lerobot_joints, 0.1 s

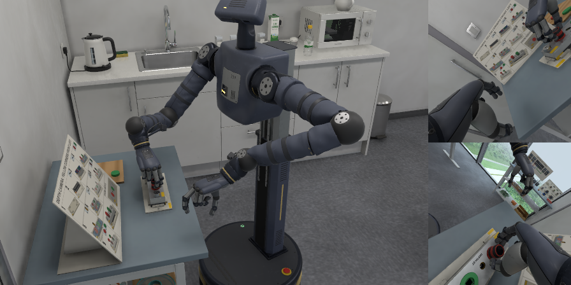R joints 38 10 -43 90 -121 84 138, 479 40 77, 1 0 -100, -3 100 0, 34, tips 16 22 125, 24 71 126, 6 70 126, -10 41 61, -22 40 55. L joints 21 91 -56 133 1 -34 69, 439 329 122, 34 10 -94, -89 36 -29, 66, tips 15 -6 125, 24 -87 125, 7 -87 125, -10 -40 66, -21 -39 59. Torso joints 744. Base. Camera 873 1213 897, -43 -77 -48, -87 50 -2
{"right_j1.pos": 37.8, "right_j2.pos": 9.7, "right_j3.pos": -42.6, "right_j4.pos": 90.4, "right_j5.pos": -121.3, "right_j6.pos": 84.3, "right_j7.pos": 137.8, "right_grip.pos": 35, "right_thumb_x.pos": 15.7, "right_thumb_y.pos": 22.0, "right_thumb_z.pos": 124.7, "right_index_x.pos": 23.8, "right_index_y.pos": 71.2, "right_index_z.pos": 126.0, "right_middle_x.pos": 6.3, "right_middle_y.pos": 70.3, "right_middle_z.pos": 125.6, "right_ring_x.pos": -10.1, "right_ring_y.pos": 41.1, "right_ring_z.pos": 61.2, "right_little_x.pos": -21.6, "right_little_y.pos": 40.1, "right_little_z.pos": 55.2, "left_j1.pos": 21.2, "left_j2.pos": 90.6, "left_j3.pos": -55.9, "left_j4.pos": 132.7, "left_j5.pos": 1.3, "left_j6.pos": -34.3, "left_j7.pos": 69.2, "left_grip.pos": 68, "left_thumb_x.pos": 15.3, "left_thumb_y.pos": -6.1, "left_thumb_z.pos": 124.5, "left_index_x.pos": 24.1, "left_index_y.pos": -86.8, "left_index_z.pos": 125.4, "left_middle_x.pos": 6.9, "left_middle_y.pos": -86.8, "left_middle_z.pos": 125.4, "left_ring_x.pos": -9.8, "left_ring_y.pos": -40.1, "left_ring_z.pos": 65.6, "left_little_x.pos": -21.2, "left_little_y.pos": -38.7, "left_little_z.pos": 59.4, "t1.pos": 744.4, "forward.pos": 0.0, "left.pos": 0.0, "turn_left.pos": 0.0}

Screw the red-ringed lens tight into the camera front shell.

{"right_j1.pos": 47.6, "right_j2.pos": 7.7, "right_j3.pos": -49.2, "right_j4.pos": 76.3, "right_j5.pos": -105.2, "right_j6.pos": 91.8, "right_j7.pos": 111.9, "right_grip.pos": 34, "right_thumb_x.pos": 14.6, "right_thumb_y.pos": 22.9, "right_thumb_z.pos": 124.7, "right_index_x.pos": 23.3, "right_index_y.pos": 70.8, "right_index_z.pos": 126.0, "right_middle_x.pos": 6.3, "right_middle_y.pos": 70.4, "right_middle_z.pos": 125.5, "right_ring_x.pos": -10.1, "right_ring_y.pos": 41.3, "right_ring_z.pos": 63.9, "right_little_x.pos": -20.7, "right_little_y.pos": 38.7, "right_little_z.pos": 58.0, "left_j1.pos": 21.2, "left_j2.pos": 90.7, "left_j3.pos": -55.9, "left_j4.pos": 132.7, "left_j5.pos": 1.2, "left_j6.pos": -34.2, "left_j7.pos": 69.3, "left_grip.pos": 69, "left_thumb_x.pos": 15.4, "left_thumb_y.pos": -6.4, "left_thumb_z.pos": 124.5, "left_index_x.pos": 24.0, "left_index_y.pos": -86.2, "left_index_z.pos": 125.3, "left_middle_x.pos": 6.8, "left_middle_y.pos": -87.0, "left_middle_z.pos": 125.4, "left_ring_x.pos": -9.8, "left_ring_y.pos": -40.2, "left_ring_z.pos": 65.8, "left_little_x.pos": -20.9, "left_little_y.pos": -38.7, "left_little_z.pos": 59.5, "t1.pos": 744.2, "forward.pos": 0.0, "left.pos": 0.0, "turn_left.pos": 0.0}
